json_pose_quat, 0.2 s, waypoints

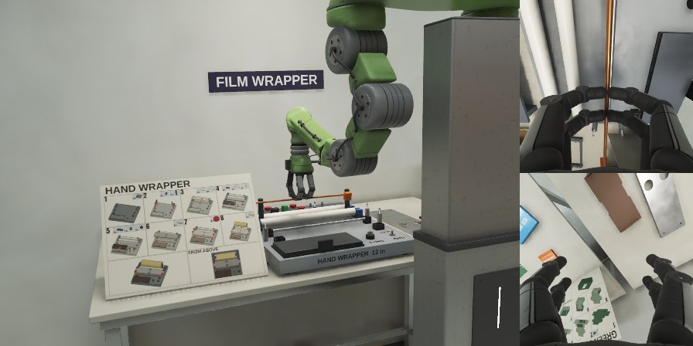R 495 -494 312, 0 0 -100, 56 83 0, 115, tips 19 -65 147, 18 66 147, -18 66 147, -18 -65 147. L 396 221 154, 0 1 -100, -100 -1 0, 0, tips 18 8 130, 18 -8 130, -18 -8 130, -18 9 131. Base. Camera -866 738 462, 95 -29 -15, -30 -95 -4
{"right": {"position": [0.495, -0.494, 0.312], "rotation": [0.000, 0.293, 0.956, -0.001], "gripper": 0.115, "thumb": [0.019, -0.065, 0.147], "index": [0.018, 0.066, 0.147], "middle": [-0.018, 0.066, 0.147], "ring": [-0.018, -0.065, 0.147]}, "left": {"position": [0.396, 0.221, 0.154], "rotation": [0.006, -0.711, 0.703, 0.003], "gripper": 0.000, "thumb": [0.018, 0.008, 0.130], "index": [0.018, -0.008, 0.130], "middle": [-0.018, -0.008, 0.130], "ring": [-0.018, 0.009, 0.131]}, "base": [0.000, 0.000, 0.000]}

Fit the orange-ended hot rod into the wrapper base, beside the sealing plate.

{"right": {"rotation": [0.000, 0.293, 0.956, -0.002]}, "left": {"position": [0.355, 0.186, 0.146], "rotation": [0.012, -0.711, 0.703, -0.009], "thumb": [0.018, -0.001, 0.125], "index": [0.018, 0.008, 0.119], "middle": [-0.018, 0.009, 0.118], "ring": [-0.018, -0.009, 0.118]}}
